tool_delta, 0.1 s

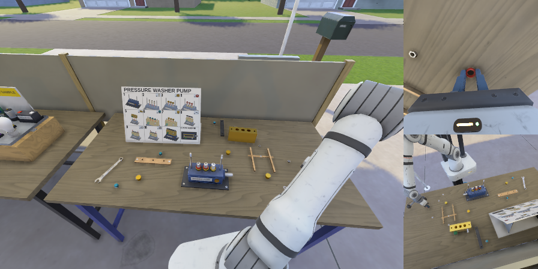R 508 688 422, 0 100 0, 65 0 -76, 22. Base. Camera 703, 0 67 74, 100 0 0

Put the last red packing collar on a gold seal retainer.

R497497486500500498478 B500500500
